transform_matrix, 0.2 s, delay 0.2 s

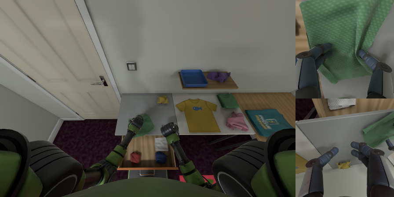R 393 -169 907, 39 15 -91, -4 99 14, 30, tips 0 -24 146, 12 23 147, -12 23 147. L 445 78 817, -1 -1 -100, 100 1 -1, 65, tips 0 43 145, 12 -39 146, -12 -39 146. Base. Head 0 55. Camera 104 -1 1758, 57 0 -82, 0 -100 0
right matrix: -0.918 -0.040 0.395 0.393 0.021 0.989 0.148 -0.169 -0.396 0.144 -0.907 0.907; gripper: 0.030; thumb: 0.000 -0.024 0.146; index: 0.012 0.023 0.147; middle: -0.012 0.023 0.147
left matrix: -0.012 1.000 -0.009 0.445 1.000 0.012 -0.008 0.078 -0.008 -0.009 -1.000 0.817; gripper: 0.065; thumb: 0.000 0.043 0.145; index: 0.012 -0.039 0.146; middle: -0.012 -0.039 0.146
base: 0.000 0.000 0.000
head: -0.001 0.959

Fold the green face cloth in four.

right thumb: 0.000 -0.025 0.146; index: 0.012 0.023 0.146
left matrix: -0.077 0.995 0.061 0.427 0.997 0.078 -0.024 0.088 -0.028 0.059 -0.998 0.855; gripper: 0.000; thumb: 0.000 0.014 0.139; index: 0.012 -0.015 0.142; middle: -0.012 -0.015 0.143
